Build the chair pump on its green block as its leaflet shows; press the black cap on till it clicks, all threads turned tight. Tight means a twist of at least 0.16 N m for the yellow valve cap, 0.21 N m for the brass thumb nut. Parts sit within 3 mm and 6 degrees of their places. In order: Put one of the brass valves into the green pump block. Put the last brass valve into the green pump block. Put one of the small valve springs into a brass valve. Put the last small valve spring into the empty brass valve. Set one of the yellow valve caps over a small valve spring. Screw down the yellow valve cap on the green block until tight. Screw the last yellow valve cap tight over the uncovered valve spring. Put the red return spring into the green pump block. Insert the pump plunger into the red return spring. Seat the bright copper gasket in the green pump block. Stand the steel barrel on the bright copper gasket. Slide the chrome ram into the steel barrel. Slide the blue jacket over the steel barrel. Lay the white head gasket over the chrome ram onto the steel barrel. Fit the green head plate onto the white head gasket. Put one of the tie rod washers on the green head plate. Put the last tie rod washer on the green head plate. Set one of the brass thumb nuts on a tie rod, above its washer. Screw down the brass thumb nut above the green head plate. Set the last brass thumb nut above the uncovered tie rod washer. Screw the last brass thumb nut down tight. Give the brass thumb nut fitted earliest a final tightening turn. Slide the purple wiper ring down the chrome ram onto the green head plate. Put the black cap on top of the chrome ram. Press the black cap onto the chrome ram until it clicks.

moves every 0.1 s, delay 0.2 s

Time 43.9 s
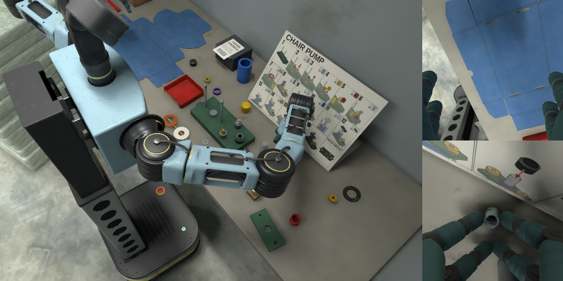C556 R569743407500600500591500459015t519484631i519515631m481507632r481493632e537670339 L401698539500600500595500532112t519566631i519434631m481434631r481566631e349650483

Rt500503499i500494498m500492497r500508497
Rt500507497i500486494m500485493r500515493
R500498499t500510495i500482492m500481490r500519490
R500490499500498500500
R499480499500496500500t500510496
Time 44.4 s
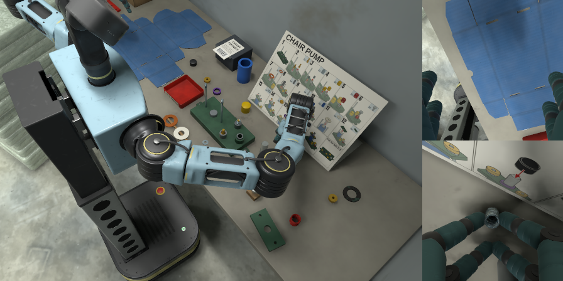C556 R569743407500600500591500459010t519486630i519513630m481505631r481494631e537670339 L401698539500600500595500532112t519566631i519434631m481434631r481566631e349650483

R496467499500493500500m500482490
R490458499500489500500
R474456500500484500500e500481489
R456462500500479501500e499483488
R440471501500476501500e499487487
